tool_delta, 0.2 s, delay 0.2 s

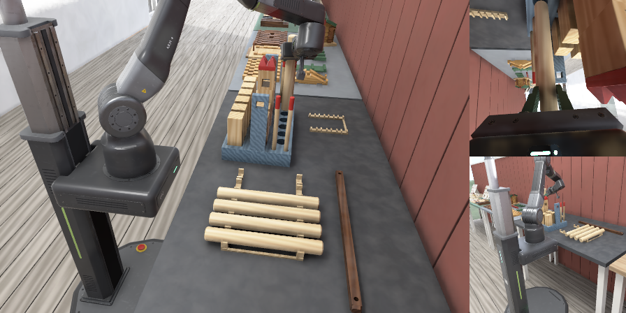R 205 363 1173, -7 50 86, -100 0 -8, 33. Base. Camera 1454, 1 56 83, 100 -1 0

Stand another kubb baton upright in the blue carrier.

R511499506500500500467 B500500500
